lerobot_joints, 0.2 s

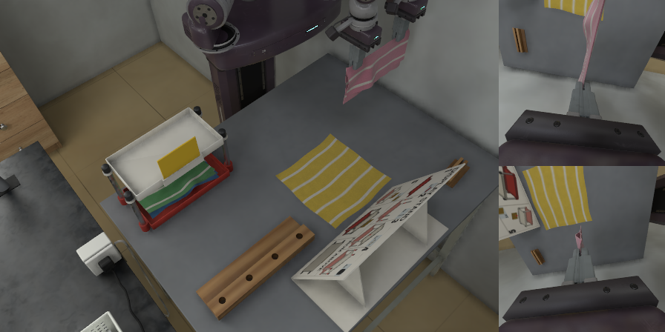R joints -45 11 35 91 1 43 -52, 329 84 331, 0 1 -100, -99 -12 0, 3. L joints 14 2 22 129 0 27 84, 311 254 330, 0 0 -100, -99 -13 0, 2. Torso joints 845. Base. Camera 983 -602 1122, -54 27 -80, 54 84 -8
{"right_j1.pos": -45.1, "right_j2.pos": 10.8, "right_j3.pos": 35.0, "right_j4.pos": 91.2, "right_j5.pos": 0.6, "right_j6.pos": 42.6, "right_j7.pos": -52.3, "right_grip.pos": 3, "left_j1.pos": 14.0, "left_j2.pos": 1.5, "left_j3.pos": 21.9, "left_j4.pos": 129.0, "left_j5.pos": 0.0, "left_j6.pos": 27.4, "left_j7.pos": 83.6, "left_grip.pos": 2, "t1.pos": 845.2, "forward.pos": 0.0, "left.pos": 0.0, "turn_left.pos": 0.0}

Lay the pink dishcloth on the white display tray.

{"right_j1.pos": -44.9, "right_j2.pos": 9.5, "right_j3.pos": 35.4, "right_j4.pos": 92.5, "right_j5.pos": 0.6, "right_j6.pos": 42.0, "right_j7.pos": -52.6, "right_grip.pos": 5, "left_j1.pos": 12.9, "left_j2.pos": 0.6, "left_j3.pos": 21.9, "left_j4.pos": 129.8, "left_j5.pos": -0.7, "left_j6.pos": 27.3, "left_j7.pos": 85.2, "left_grip.pos": 0, "t1.pos": 845.2, "forward.pos": -12.5, "left.pos": -22.2, "turn_left.pos": 0.0}
